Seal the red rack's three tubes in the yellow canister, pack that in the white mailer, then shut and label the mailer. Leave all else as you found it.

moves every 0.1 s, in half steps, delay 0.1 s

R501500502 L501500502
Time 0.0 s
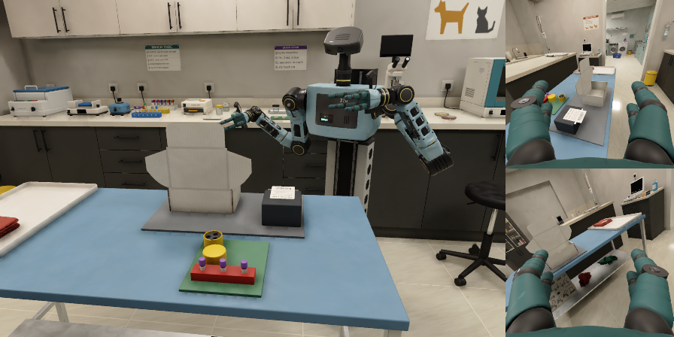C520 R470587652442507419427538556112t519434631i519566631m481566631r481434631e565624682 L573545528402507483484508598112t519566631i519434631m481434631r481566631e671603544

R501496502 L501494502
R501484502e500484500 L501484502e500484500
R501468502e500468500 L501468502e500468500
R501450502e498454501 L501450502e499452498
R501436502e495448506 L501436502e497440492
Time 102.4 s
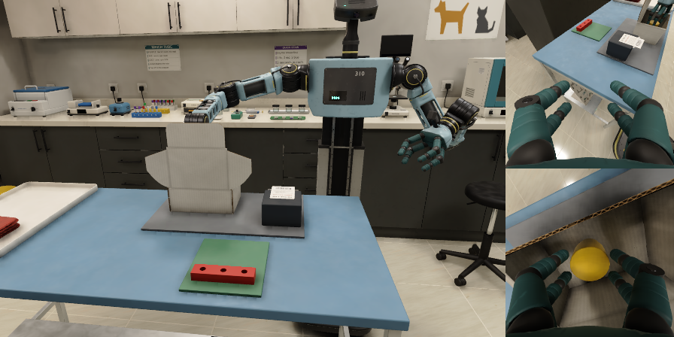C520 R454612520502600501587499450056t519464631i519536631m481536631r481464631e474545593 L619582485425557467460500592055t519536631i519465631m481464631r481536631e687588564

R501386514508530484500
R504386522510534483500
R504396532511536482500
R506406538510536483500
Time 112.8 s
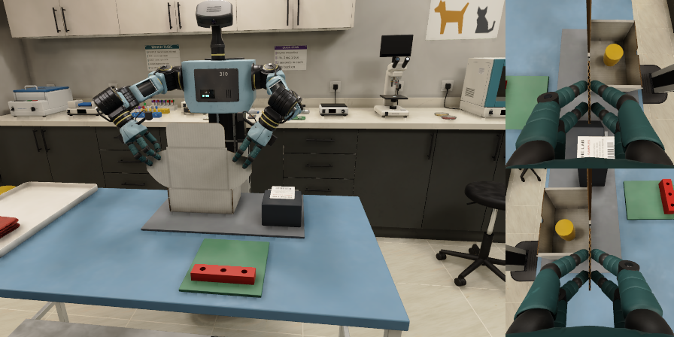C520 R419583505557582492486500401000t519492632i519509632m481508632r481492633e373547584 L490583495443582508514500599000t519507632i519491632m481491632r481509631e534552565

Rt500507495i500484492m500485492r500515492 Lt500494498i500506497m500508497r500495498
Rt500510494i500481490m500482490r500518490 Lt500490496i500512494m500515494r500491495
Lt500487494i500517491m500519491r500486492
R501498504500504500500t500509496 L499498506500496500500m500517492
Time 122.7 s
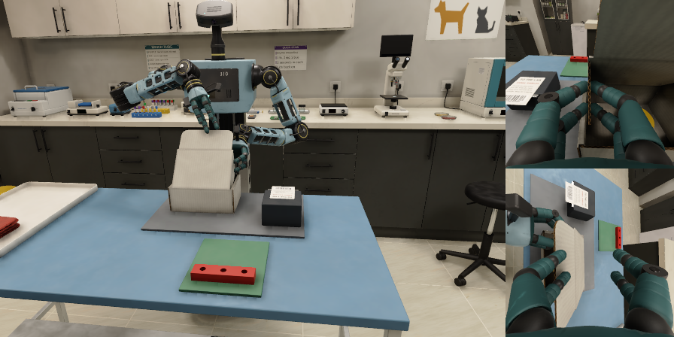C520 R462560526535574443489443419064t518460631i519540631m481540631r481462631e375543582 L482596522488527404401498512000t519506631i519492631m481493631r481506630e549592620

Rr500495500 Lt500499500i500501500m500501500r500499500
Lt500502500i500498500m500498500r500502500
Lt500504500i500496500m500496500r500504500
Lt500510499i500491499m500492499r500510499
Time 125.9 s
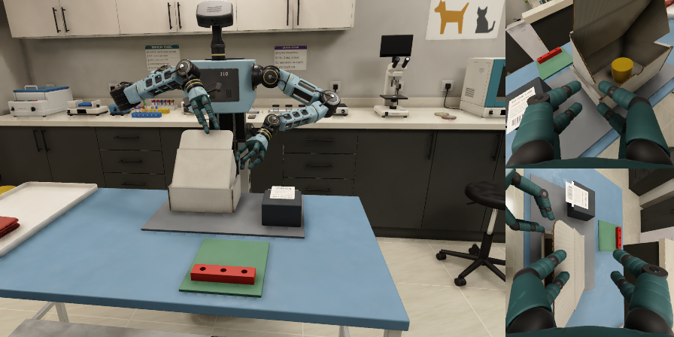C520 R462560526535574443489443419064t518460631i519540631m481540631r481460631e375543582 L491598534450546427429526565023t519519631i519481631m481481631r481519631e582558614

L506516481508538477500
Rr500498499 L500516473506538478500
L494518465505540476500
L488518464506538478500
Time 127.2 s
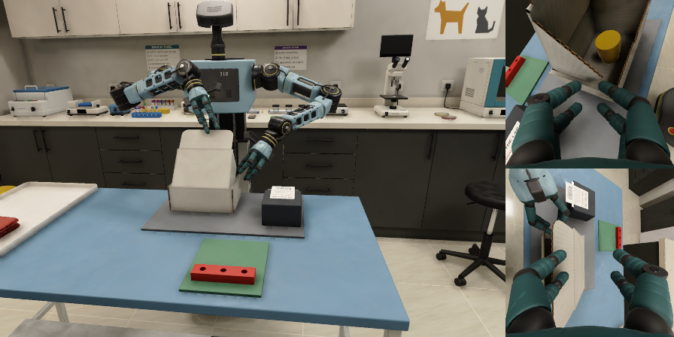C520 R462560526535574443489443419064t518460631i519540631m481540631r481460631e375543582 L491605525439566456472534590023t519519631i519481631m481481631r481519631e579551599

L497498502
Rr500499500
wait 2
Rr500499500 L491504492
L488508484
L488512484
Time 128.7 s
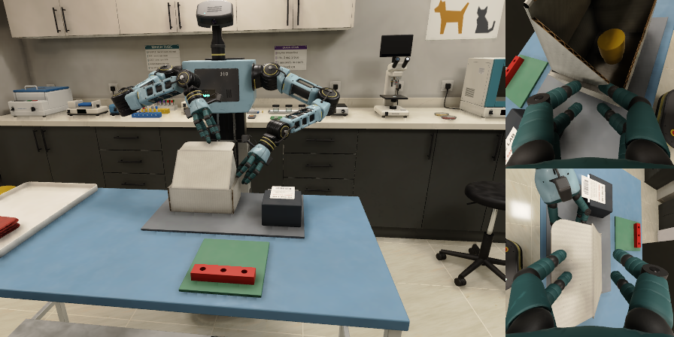C520 R463573530536582455488456411064t518460631i519540631m481540631r481464630e375549584 L489608522439566456472534590023t519519631i519481631m481481631r481519631e577554597

R493576468541500494500r500491500
R493564458544500495500
R494554455542500493500r500493501
R492542456538500494500r500497501
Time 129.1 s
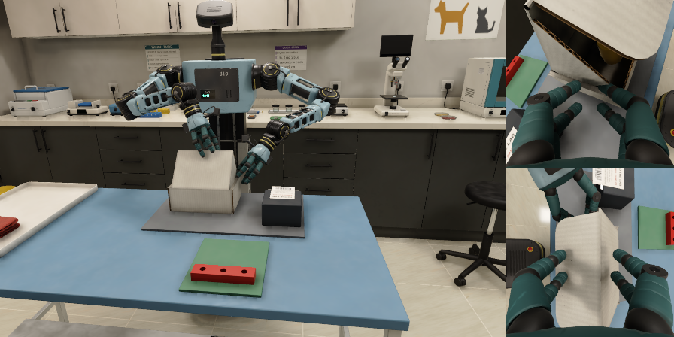C520 R462584526538588473487476404064t518460631i519540631m481540631r481458630e379552583 L489608522439566456472534590022t518519632i519481631m481481631r481519631e577554597

R494532462531500494500
R496520475520500497500r500502501
R498512487r500504501
Rr500506501 Lt500499499
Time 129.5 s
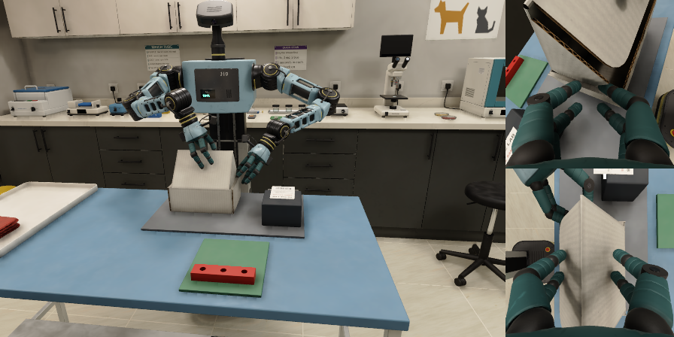C520 R461590520541591491487496401064t518460631i519540631m481540631r481453631e387552580 L489608522439566456472534590022t518519632i519481631m481481631r481519631e577554597

Rr500508501
Rr500509500
Rr500509500
Rr500509500
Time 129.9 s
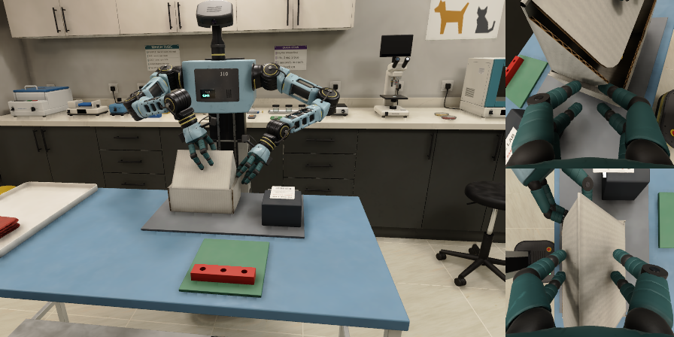C520 R461591520541591493487498401064t518460631i519540631m481540631r481456631e388552580 L489608522439566456472534590022t519519631i519481631m481481631r481519631e577554597

Rt500505500i500495500m500495500r500501500
Rm500499500r500499500
Rt500505500i500495500m500501500r500498500
Rt500501500i500498500m500498500r500503500
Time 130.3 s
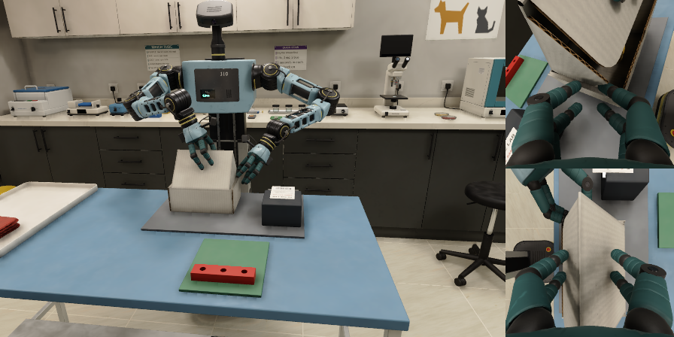C520 R461591520541591492487498401057t518464631i519536631m481540631r481455631e388552580 L489608522439566456472534590022t519519631i519481631m481481631r481519631e577554597

Rt500505499i500493499m500490499r500511500 Lt500500501
Ri500493499m500489499r500512500
Rt500506500i500493499m500489499r500512500
Rt500504500r500509500 Lt500501500
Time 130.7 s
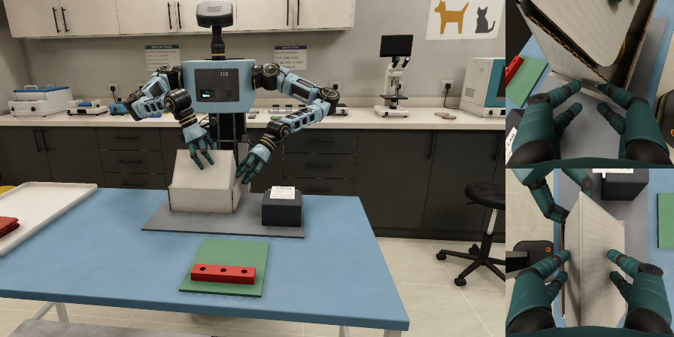C520 R461591520541591492487497401048t518467630i519530630m481538631r481459631e387552580 L489608522439566456472534590022t519519631i519481631m481481631r481519631e577554597

Rm500489499r500507500
hold
L500498503
L504490509
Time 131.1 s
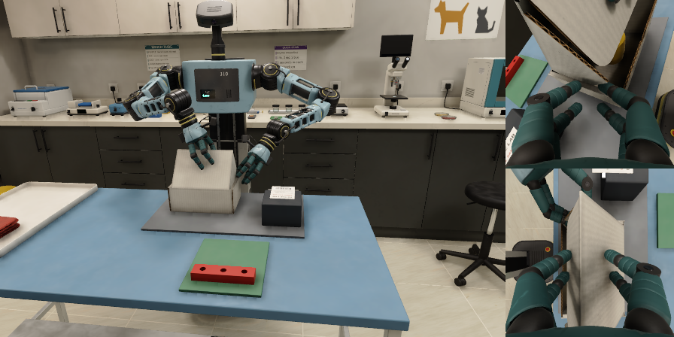C520 R461591519541591492487497401043t518468631i519528630m481538631r481461631e387552580 L489608522439566456472534590022t519519631i519481631m481481631r481519631e577554597

L511482514t499501500
Rm500491500 L526474521
R498500504499500498500 L539468526
R499506508490500500500 L545468524t500499500
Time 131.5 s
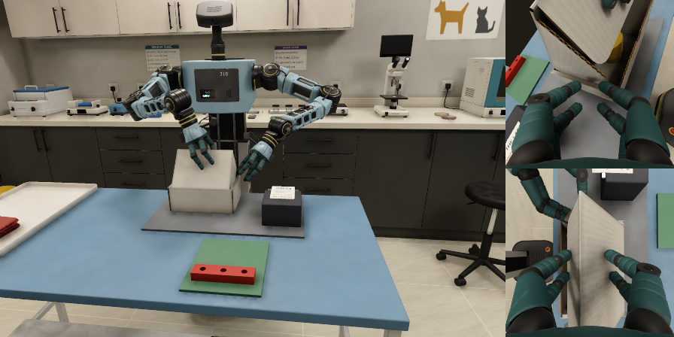C520 R461591519541591492487497401043t518468631i519528630m481537631r481461631e387552580 L491606523439566456472534590023t518520631i519481631m481481631r481519631e579552599

R499514516481500502500e474508509 L541474522
R500524520472500503500 L528484514
R501530524468500504500
R501532524464500505500t500501500m500492499r500504499
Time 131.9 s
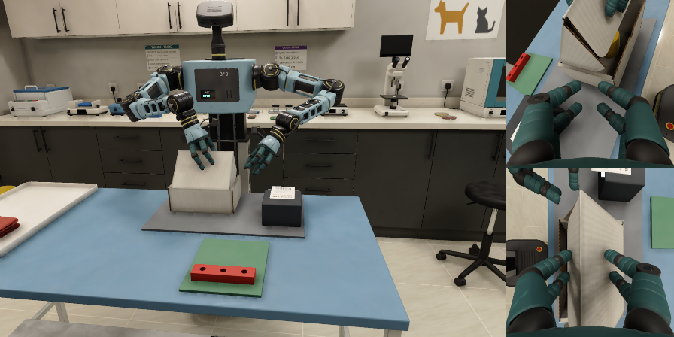C520 R461593521540590481487485402043t518469631i519528630m481537631r481462631e384553582 L498601527439566456472534590022t518519631i519481631m481481631r481519631e583546604

R501534524462500503500i500501500
R501532522467500502500m500493499r500502499
R502526519474500502500t500499500i500502500m500494500r500502500
R500516513483500500500
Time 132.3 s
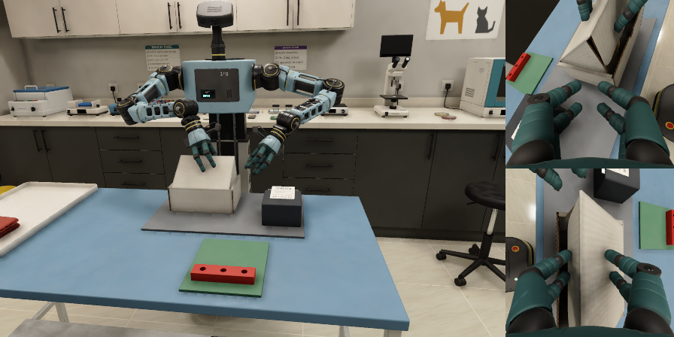C520 R462597524538586465487468406043t519469631i519528630m481538631r481462631e378557585 L499601527439566456472534590022t518519631i519481631m481481631r481519631e583545604

R500510507t500501500m500493500
Ri500499500m500488499r500505500 L498498501
Rt500502500i500498500m500490499r500506500
hold
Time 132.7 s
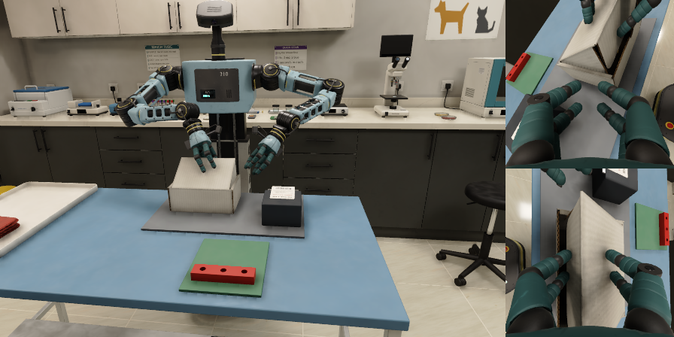C520 R462599525537583459488461409045t519468631i519529630m481538631r481461631e376559587 L499601527439566456472534590022t518519631i519481631m481481631r481519631e583545604

hold
hold
R500496510510500500500m500493500r500504500 L510500500492494496500
R500494517520500497500t500501500m500497500r500502500 L520502497484490489500
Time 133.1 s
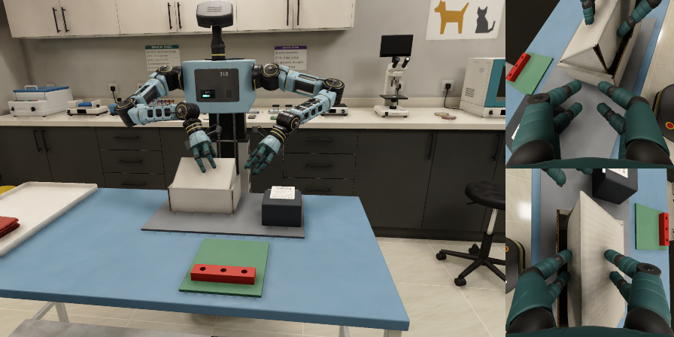C520 R462599525537583459488461409043t519469631i519528630m481538631r481462631e376559587 L499601526439566456472534590022t518519631i519481631m481481631r481519631e583545604

R502498526529500496500t500499500i500501500m500501500r500499500 L534504495478486484500
R503506530532500496500t500496500i500503500m500501500r500497500 L542504493473482480500
R502522533528500497500t500494500i500505500m500501500r500495500 L545502494470480480500
R503536530520500497500t500493500i500510500r500497500 L548502491469480478500
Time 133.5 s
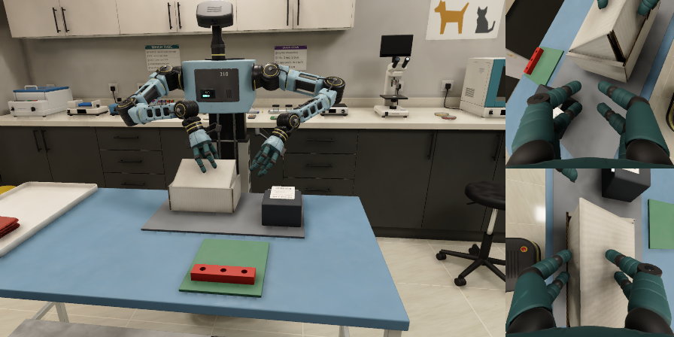C520 R462599528539588471487474404047t519467631i519530630m481547630r481460631e377558586 L505602525449565443469547582022t518519631i519481631m481481631r481519631e585544607

R501542524513500498500i500509501r500501500 L547502490468480477500
R499538516509500498500t500497500m500493501r500502500 L547504490468480477500
R500526510m500491501 L547504490466480478500
R499514506i500502500m500490501 L546502488466480478500
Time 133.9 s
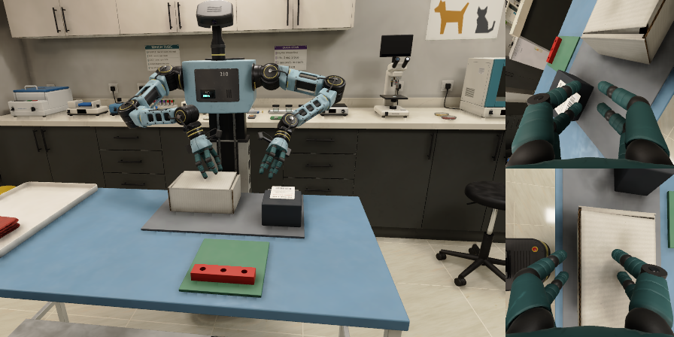C520 R463605532539589478487482403062t519461631i519539631m481550630r481459631e378561587 L513603523464559428467565569022t518519631i519481631m481481631r481519631e586543610

Rm500490501 L546502488466480478500
Rm500490501 L544502489467480480500
Rm500490501 L541502492471482482500
L535502494475484484500
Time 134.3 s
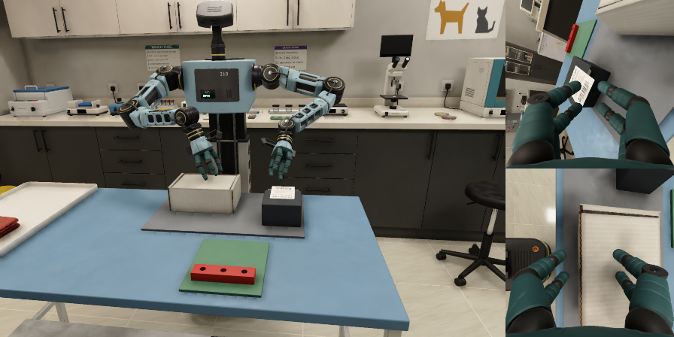C520 R463606532539589478487482403063t519460631i519540631m481547631r481460631e378561587 L521603520479548415469579552022t518519631i519481631m481481631r481519631e586545612

Rm500489501 L522500496483490488500e498508497
hold
Rm500489501
Rm500489501
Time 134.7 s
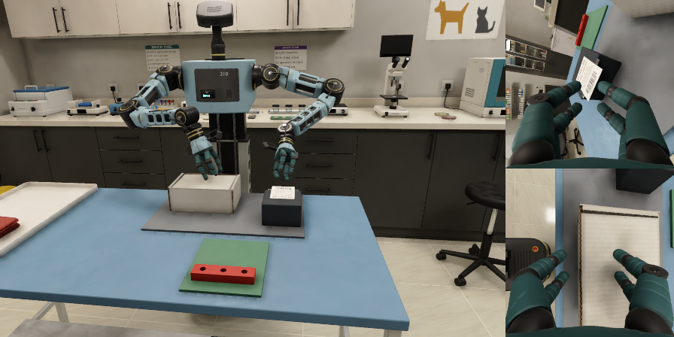C520 R463606532539589478487482403063t519460631i519540631m481546631r481460631e378561587 L525604519487541410471585543022t518519631i519481631m481481631r481519631e586546612

hold
Rm500489501
Rm500488500
hold
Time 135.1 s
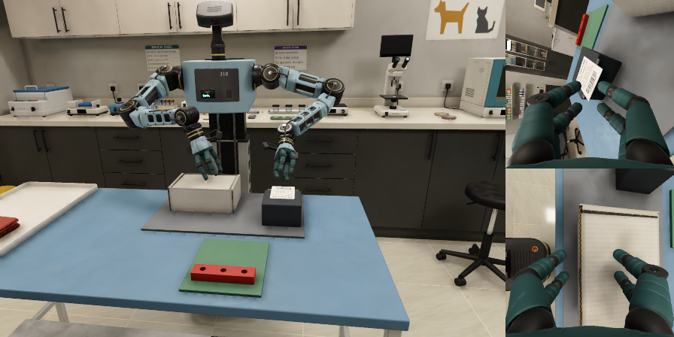C520 R463606532539589478487481403063t519460631i519540631m481546631r481460631e378561587 L525604519487541410472586543022t518519631i519481631m481481631r481519631e586546612

hold
Rm500488500
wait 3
R498476504t500511500i500489500m500486500r500511500 L498506497494502492500
R498448501t500512500i500488500m500487500r500512500e494474489 L497512492488506484500
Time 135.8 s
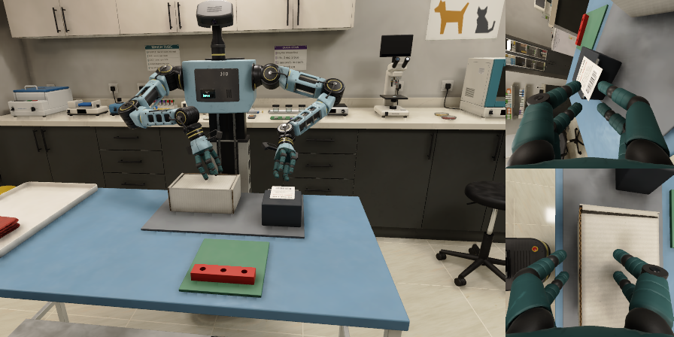C520 R463606532539589478487481403063t519461631i519540631m481544631r481460631e378561587 L525604519487541410472586543022t518519631i519481631m481481631r481519631e586546612

R490418487505510496500t500512500i500488500m500488500r500512500 L497520490484508475500
R481408474509518496500t500512500i500488500m500488500r500512500 L498522487480512470500
R470424463514530492500t500511500i500488500m500488500r500512500 L495524484478512467500
R464446452517536490500t500507500i500489500m500488500r500511500 L494526482478512467500
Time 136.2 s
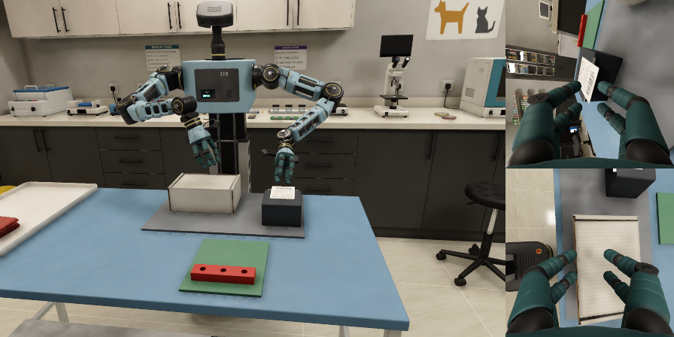C520 R461594529539589479481485403032t519477631i519525631m481527631r481474631e377557585 L525607517487534407486592535022t518519631i519481631m481481631r481519631e584551611

R460466447519540488500t500504500i500495500m500495500r500506500 L494524472481510472500
R458476444519542488500t500503500i500496500m500495500r500504500 L492518463487508480500
R458480444517542490500t500503499i500495498m500495498r500505498 L492512459493504488500
R458482444517542490500t500509497i500486495m500486495r500514495 L493508460
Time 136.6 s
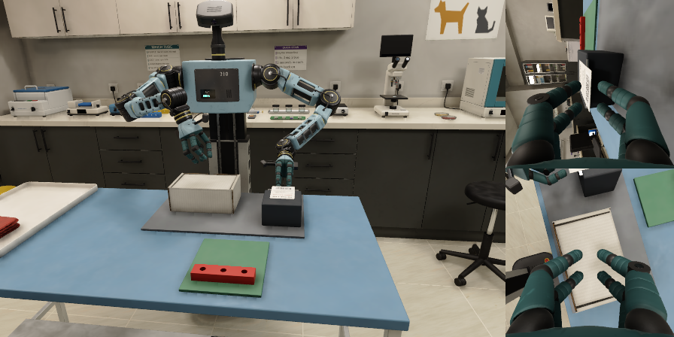C520 R455588520540589479459497409018t519483631i519517631m481518631r481483631e378554584 L524611511487526404502596526022t518519631i519481631m481481631r481519631e581557609

R459482446517542490500t500502500i500495499m500495499r500505499 L495502474
R459482446517542490500t500505498i500491497m500491497r500510497
R463482450516538491500t500496502i500507503m500506503r500493503 L498498497
R469484458514532492500r500493502
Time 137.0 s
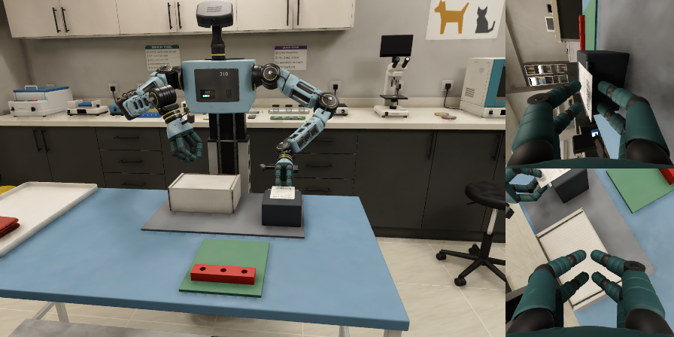C520 R448585511541589479439509421003t519489629i519508628m481509628r481492628e380552582 L524611507487526404504597526022t518519631i519481631m481481631r481519631e579560607

R478490474509522496500
Rm500503501
Rt500499500
hold
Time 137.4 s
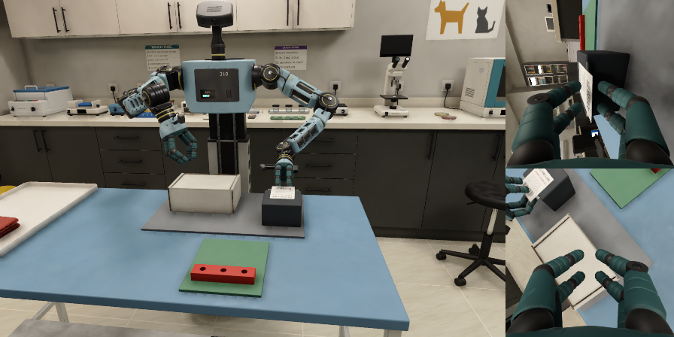C520 R445584506541589479430515430015t519485631i519515631m481516631r481485631e382550581 L524611507487526404503597526022t518519631i519481631m481481631r481519631e579561607

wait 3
R497500502
hold
hold
R497498502
hold
hold
R498498501505510496500 Lt500495500i500504500m500505500r500496500
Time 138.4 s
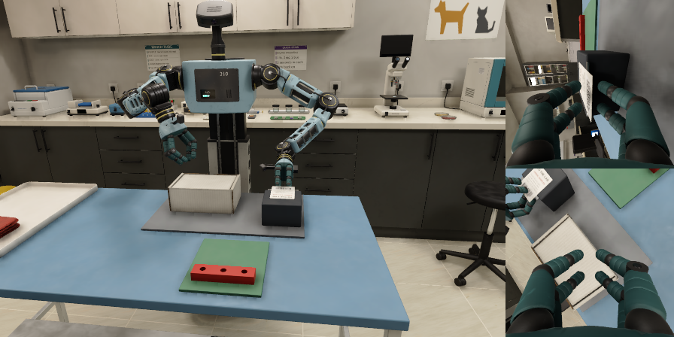C520 R445584506540589479430515430016t519484631i519516631m481516631r481484631e382550581 L524611507487526404503597526022t518519631i519481631m481481631r481519631e579561607

R500498503508520494500
R500500503514530492500 Lt500495500i500504500
R498500504516536491500 Lt500495500i500504500m500505500r500496500
R498500504517540490500e498500501 Lt500495500i500504500m500505500r500496500
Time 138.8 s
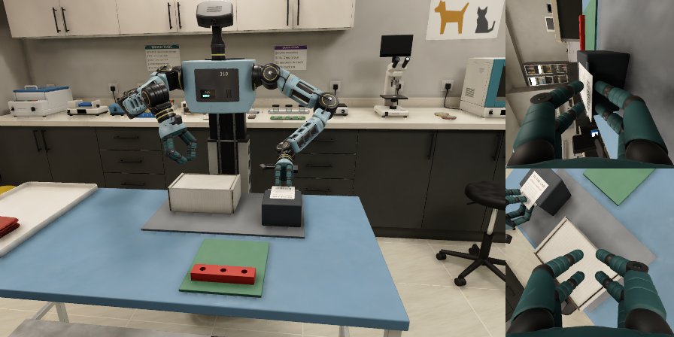C520 R445584506541589479423521440016t519484631i519516631m481516631r481484631e382550581 L524611507487526404503597526013t518513631i519484631m481485631r481516631e579561607

R498498504519542488500 Lt500495500i500504500r500496500
R498498501519544488500 Lt500495500i500504500m500505500r500496500
R498498501519544488500 Lt500495500i500504500m500505500r500496500
R498500501520544490500 Li500504500m500505500r500496500
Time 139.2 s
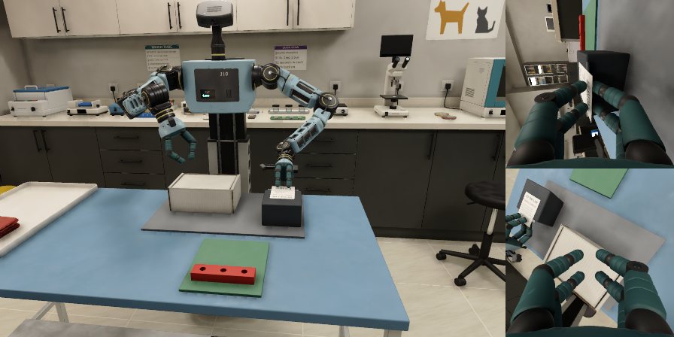C520 R445584506541589478413531462016t519484631i519516631m481516631r481484631e381550581 L524611507487526404503597526002t518507631i519489631m481491631r481511631e579561607

R498498504520542490500 Li500504500m500504500r500496500
R498498504519542488500 Lt500499500i500499500m500499500r500496501
R498498504519542488500 Lr500496501
R498500501517538490500 Lt500495498i500506498m500508497r500496498
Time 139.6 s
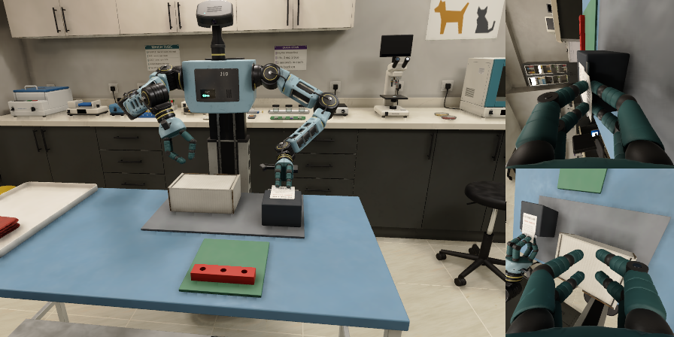C520 R445584506541588478409540488016t519484631i519516631m481516631r481484631e382551581 L524611507487526404503597526000t518506632i519490631m481491632r481507631e579561607

R498500501514534492500 Lt500491496i500513495m500515494r500491495
R498500501511522494500 Lt500489494i500518492m500519491r500486492
R498498504505512496500 Lr500486492
hold
